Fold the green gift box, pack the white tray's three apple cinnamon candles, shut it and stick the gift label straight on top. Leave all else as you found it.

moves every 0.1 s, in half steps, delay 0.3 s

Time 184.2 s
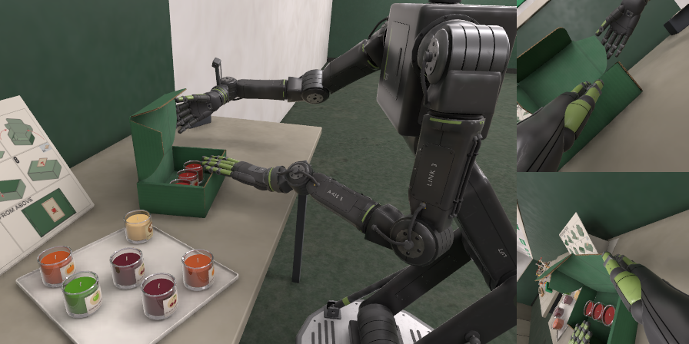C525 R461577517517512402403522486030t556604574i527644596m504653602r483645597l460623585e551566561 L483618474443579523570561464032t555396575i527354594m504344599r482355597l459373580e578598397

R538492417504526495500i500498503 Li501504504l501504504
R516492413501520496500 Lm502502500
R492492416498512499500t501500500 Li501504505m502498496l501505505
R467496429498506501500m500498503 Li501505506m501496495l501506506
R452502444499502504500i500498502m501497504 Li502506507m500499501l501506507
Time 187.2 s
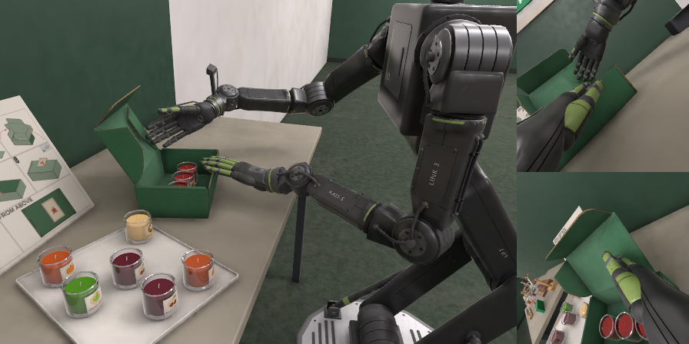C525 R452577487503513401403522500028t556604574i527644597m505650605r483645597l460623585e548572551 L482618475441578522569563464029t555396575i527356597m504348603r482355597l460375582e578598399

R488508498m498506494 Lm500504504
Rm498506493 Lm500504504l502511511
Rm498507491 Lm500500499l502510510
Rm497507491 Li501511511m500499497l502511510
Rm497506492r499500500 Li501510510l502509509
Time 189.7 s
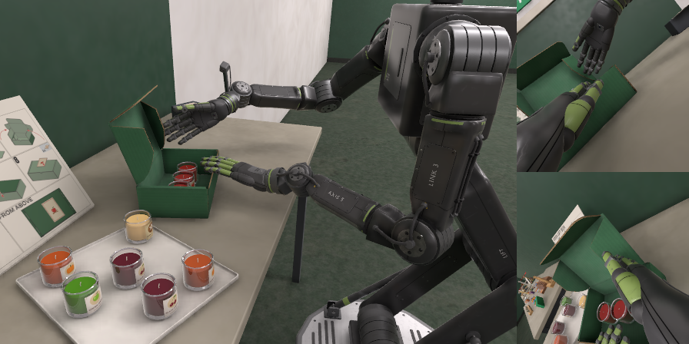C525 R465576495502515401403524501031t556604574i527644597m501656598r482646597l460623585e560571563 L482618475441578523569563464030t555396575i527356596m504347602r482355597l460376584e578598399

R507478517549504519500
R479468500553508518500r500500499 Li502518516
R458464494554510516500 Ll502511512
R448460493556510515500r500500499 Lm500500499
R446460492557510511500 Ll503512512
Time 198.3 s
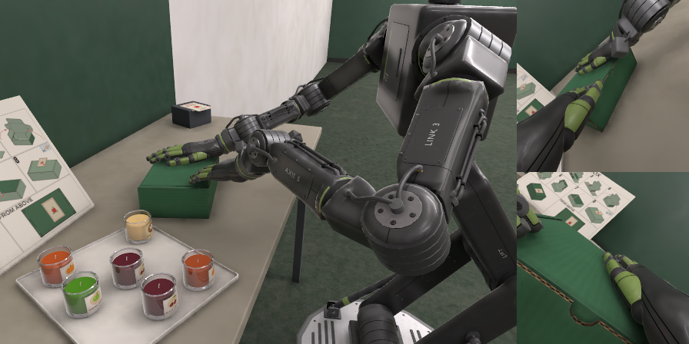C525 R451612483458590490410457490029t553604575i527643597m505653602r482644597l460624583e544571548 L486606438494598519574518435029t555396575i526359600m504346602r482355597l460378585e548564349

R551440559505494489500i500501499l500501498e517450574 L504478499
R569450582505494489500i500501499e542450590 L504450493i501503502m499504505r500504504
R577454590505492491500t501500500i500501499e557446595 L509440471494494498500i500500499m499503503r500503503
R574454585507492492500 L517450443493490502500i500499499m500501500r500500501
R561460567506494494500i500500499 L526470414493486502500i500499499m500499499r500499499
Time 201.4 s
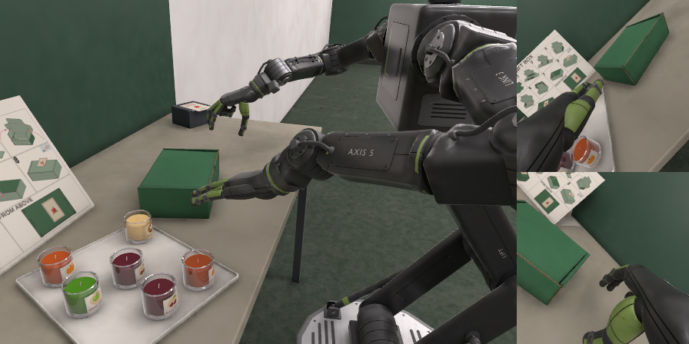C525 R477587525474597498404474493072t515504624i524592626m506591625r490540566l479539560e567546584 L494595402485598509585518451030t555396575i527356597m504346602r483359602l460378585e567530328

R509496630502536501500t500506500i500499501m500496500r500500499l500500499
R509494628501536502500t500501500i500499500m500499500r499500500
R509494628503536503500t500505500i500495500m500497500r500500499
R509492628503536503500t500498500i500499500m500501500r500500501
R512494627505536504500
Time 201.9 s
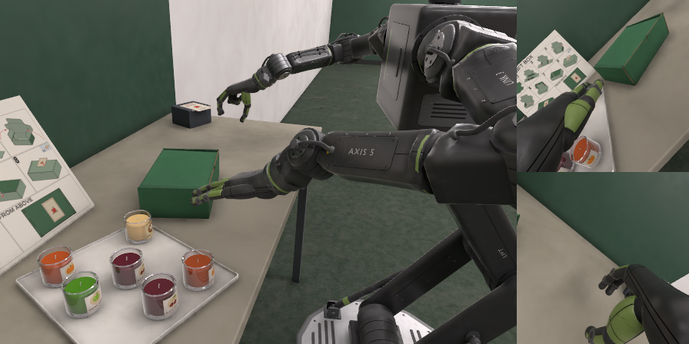C525 R479587564475597508408474528056t515513625i523585626m506582625r490540565l478539560e582536591 L494595402485598509585518451030t555396575i527356597m504346602r483359602l460378585e567530328

R512492627505536506500t500497500
R514492627504536507500e511486503
R512490625506536508500e506492502
R513490617506534508500e500498500
R511492595506528506500e496504499
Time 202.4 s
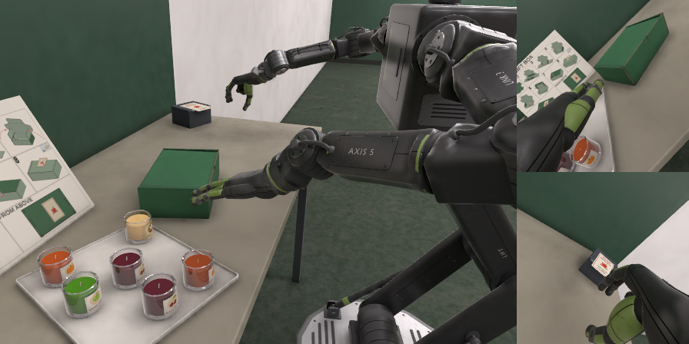C525 R482585599476595519423470556057t515511625i524583626m506583625r490540566l478539559e587532592 L494595402485598509585518451030t555396575i527356597m504346602r483359602l460378585e567530328

R507492567505518504500e496502499
R503496532503510503500
hold
hold
hold
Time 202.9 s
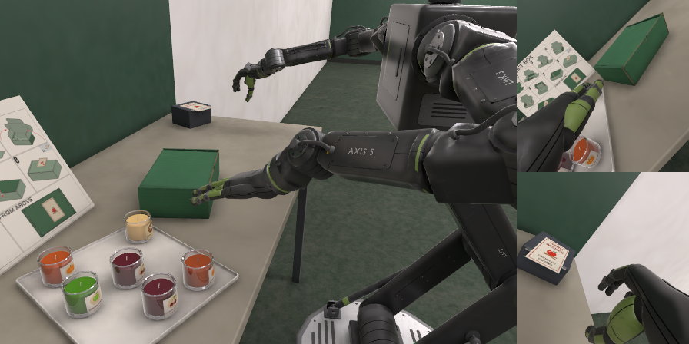C525 R484584625476593528440463572057t515511625i524583626m506583625r490540566l478539559e586532592 L494595402485598509585518451030t555396575i527356597m504346602r483359602l460378585e567530328

hold
hold
R501496496
hold
hold
hold
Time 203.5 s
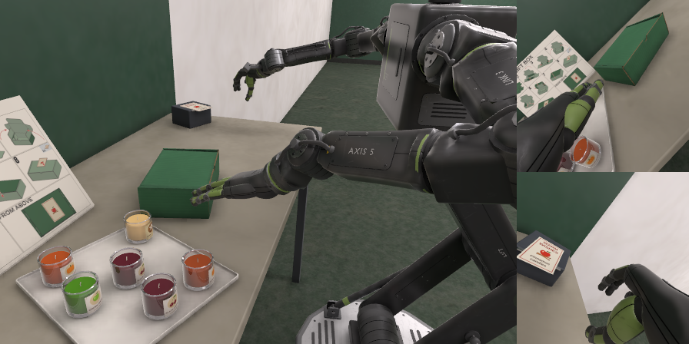C525 R484584624476593529441463572057t515511625i524583626m506583625r490540566l478539559e586532592 L494595402485598509585518451030t555396575i527356597m504346602r483359602l460378585e567530328

B500499502
B503492514
B506482532
B509474548
B511470554
B511471552
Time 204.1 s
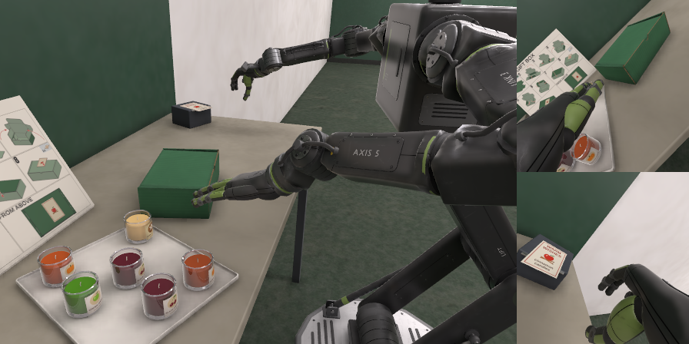C525 R477582621475593528438462569057t515511625i523583626m506583625r490540566l478539559e579532595 L496595400484598509587518455030t555396575i527356597m504346602r483359602l460378585e572530330

B508477541
B504488523
hold
hold
hold
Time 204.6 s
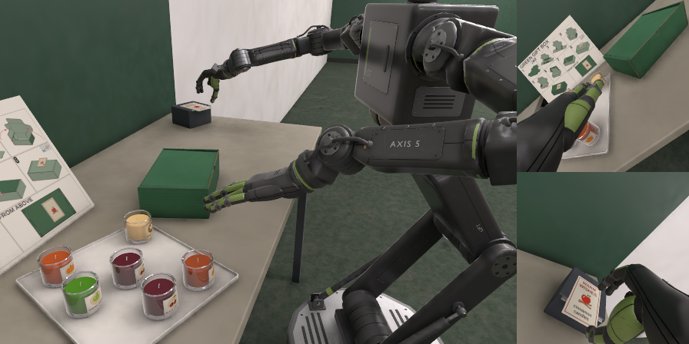C525 R447585615471593523428463559057t515511625i523583626m506583625r490540566l478539559e554532603 L502595400483598505594518469030t555396575i527356597m504346602r483359602l460378585e590529341

hold
hold
hold
hold
hold
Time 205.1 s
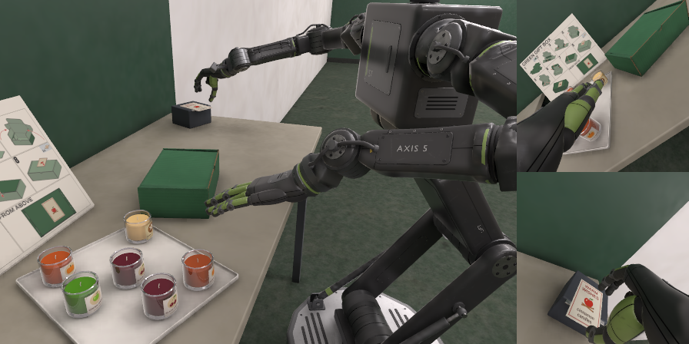C525 R448584614471593523428463558057t515511625i523583626m506583625r490540566l478539559e554532603 L503595398483598506594518469030t555396575i527356597m504346602r483359602l460378585e590530340

R502500499
R499520504
R494542506
R491552510500498500500
R488548513
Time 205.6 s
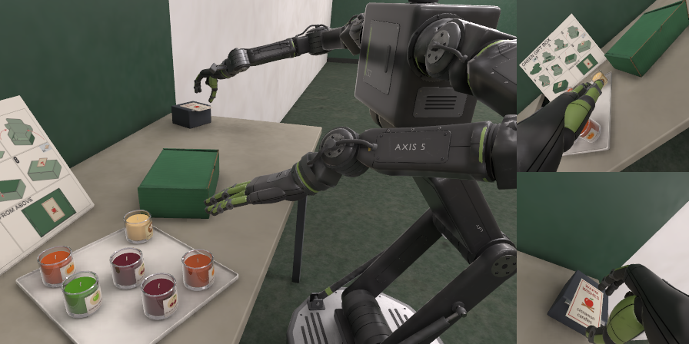C525 R448586614471593523428463558057t515511625i523583626m506583625r490540566l478539559e554533603 L503595398483598506594518469030t555396575i527356597m504346602r483359602l460378585e589530340

R485532514
R481516515
R478506516502500501500
R478500516
R486498510
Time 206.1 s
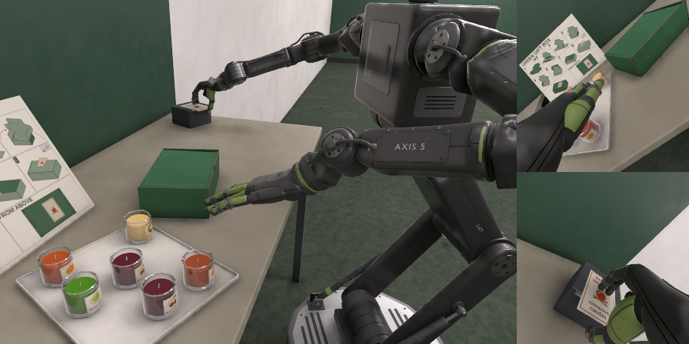C525 R444597618471593523427463558057t515511625i523583626m506583625r490540566l478539559e549539600 L503595398483598506594518469030t555396575i527356597m504346602r483359602l460378585e589530340

hold
R502496499
hold
Rt500505500i500496500m500495500
R504496499
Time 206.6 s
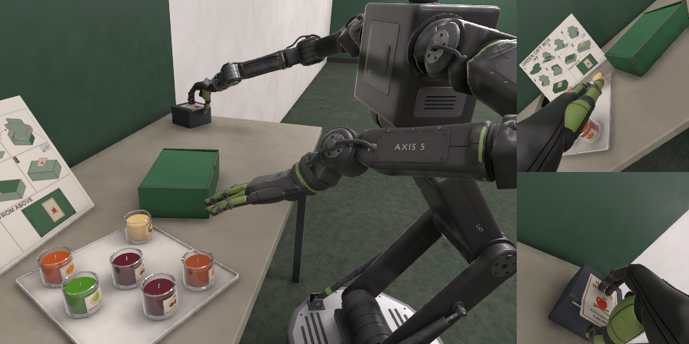C525 R441597620471593523427463557057t515511625i523583626m506583625r490540566l478539559e547540598 L503595398483598506594518469030t555396575i527356597m504346602r483359602l460378585e590530340

R505496497t500505500i500496500m500495500
R507496496t500504500i500495500m500495500
R507496496t500504500i500495500m500495500
R507494496t500504500i500494500m500495500
R506494495t500504500i500494500m500495500
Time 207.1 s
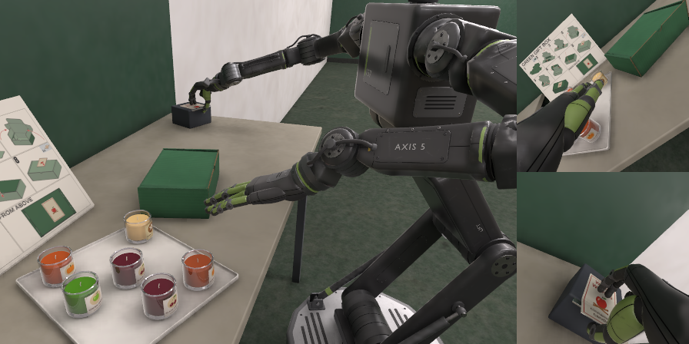C525 R441597620471593524427463557046t515517625i523578626m506577625r490540566l478539559e547540598 L503595398483598506594518469030t555396575i527356597m504346602r483359602l460378585e590530340

R507496496t500504500i500494500m500495500
R508496494t500505500i500494500m500495500
R506496494t500505500i500494500m500495500
R506496495t500505500i500493500m500495500
R507496496t500505500i500493500m500495500
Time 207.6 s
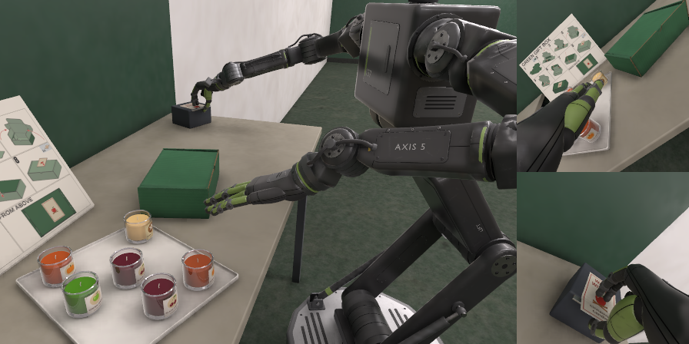C525 R443596619471593524427463557031t515523625i523568626m506569625r490540566l478539559e549539599 L503595398483598506594518469030t555396575i527356597m504346602r483359602l460378585e589530340

R507494496t500505500i500493500m500495500
R506494495t500505499i500493499m500495500
R506496495t500505500i500493499m501495500
R506496495t500505500i500494500m501495500
R507496496i500499500m500495500
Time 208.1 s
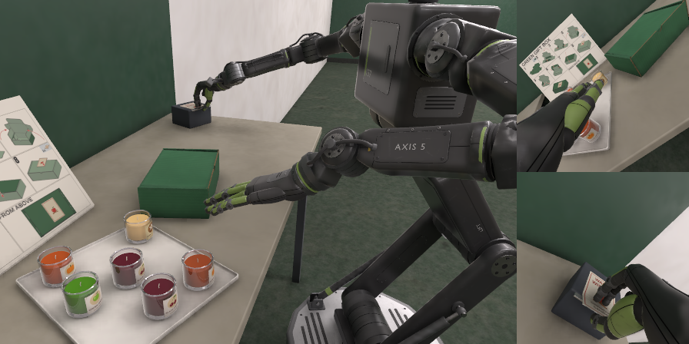C525 R444596618471593524427462557015t515530625i524559626m506561625r490540566l478539559e549539600 L503595398483598506594518469030t555396575i527356597m504346602r483359602l460378585e589530340

R507498496t499506500i499500499m500495500
R508498494t499506500m500499500
R508498494t499507499
R508500494t500504499i500498499m499495498
Rt500504498i499495498m499492496r500500499
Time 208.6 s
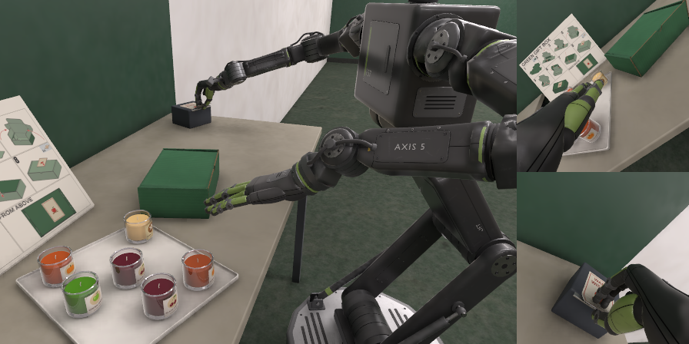C525 R445595617470593524427462557007t516536625i524557626m507558627r490540566l478539559e551538600 L503595398483598506594518469030t555396575i527356597m504346602r483359602l460378585e590530340

Rt500506498i499493498m499489496r500500497l501501498
hold
R506498495r500500497l501500497
R505488497r500500497l500500498
R501476498i499493498l500500498
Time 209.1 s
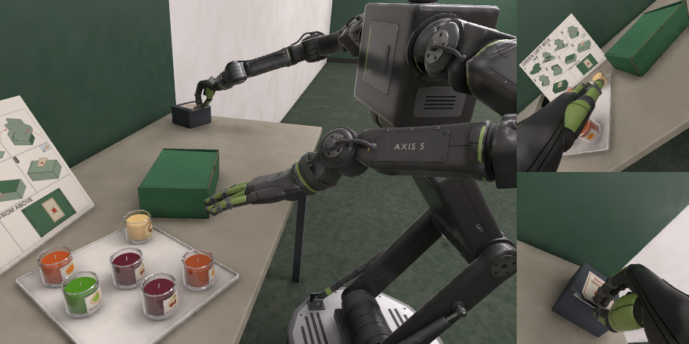C525 R445595617470592524428462557003t515541624i524558626m507559628r490540564l479540558e551538601 L503595398483598506594518469030t555396575i527356597m504346602r483359602l460378585e590530340

R495464503m499491496r500501498l500501498
R489456507t501507498i499495499r500501498l500501498
R486452512t501509497i499495498m500496498r500501497l500501498
R483452514t501510496l500501498
R481450515i499495498r500501498l500501498
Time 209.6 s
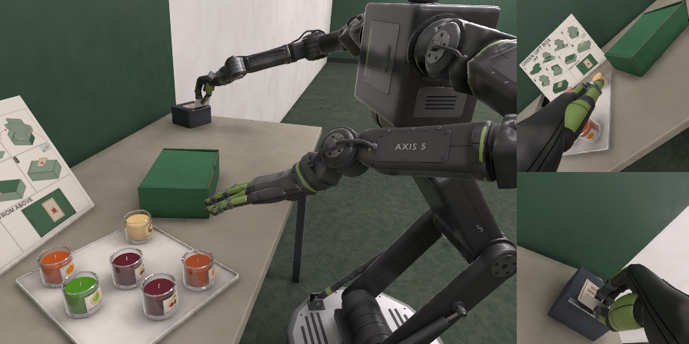C525 R444588618471593524427462557000t515541624i524554625m506552625r490541560l479540554e551536601 L503595398483598506594518469030t555396575i527356597m504346602r483359602l460378585e589530340

R479446514r500501498
R481440515
R483434514
R486436510e484482497
R489444509
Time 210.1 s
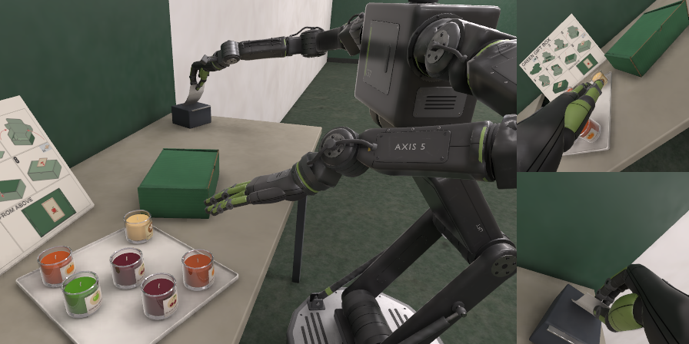C525 R439575622471593524427463557000t515542624i524553625m507553625r490542557l478542552e548534600 L503595398483598506594518469030t555396575i527356597m504346602r483359602l460378585e590530340

R494464506r499501499l500500499
hold
hold
hold
R503498463499492502500 L478502518501508502500
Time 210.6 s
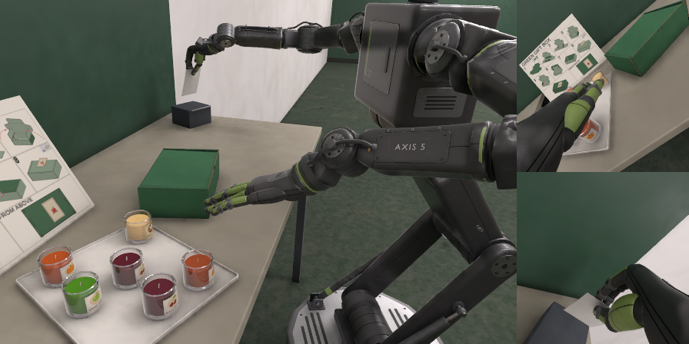C525 R436564624471593524427463557000t515542624i524553625m507553625r490543556l478542551e545531599 L503595398483598506594518469030t555396575i527356597m504346602r483359602l460378585e590530340

R502500425499484502500 L450504539501516502500
R500502398500478500500 L430506558503524503500
R498504382500476500500 L418508569503528505500
R498504376498474501500 L413508574502528507500
R500502375497474503500 L415506574504528507500
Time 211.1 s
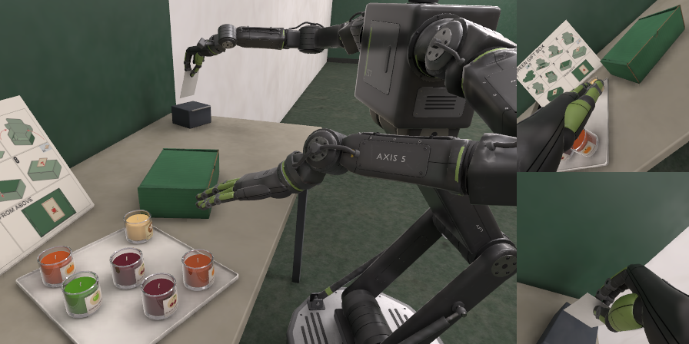C525 R436564611468593520422462550000t515542624i524553625m507553625r490543556l478542551e546531600 L494596406483598509590519460030t555396575i527356597m504346602r483359602l460378585e582543344

R502502375499474504500e484508491 L417506573504528507500
R503502373499474502500e479510487 L420506570503528509500
R502500375499474502500i499494498e474512484 L435504556504522507500
R503500373499474504500 L452502540503516505500
R505498374499474504500 L477500520501508504500
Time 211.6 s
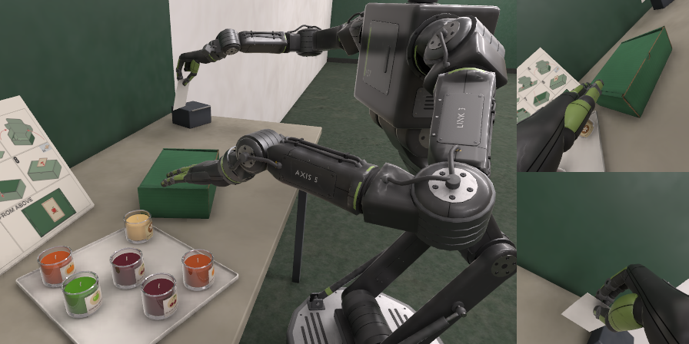C525 R435566577462592512413460531000t515542624i524553625m507553625r490543556l478542551e544534598 L470598426481597517575525439030t555396575i527356597m504346602r483359602l460378585e558559358

R507500375499474504500
R507498375500474506500 L503498497
R507498375500474506500e459520464
R505500374501474504500
R507498375501476504500
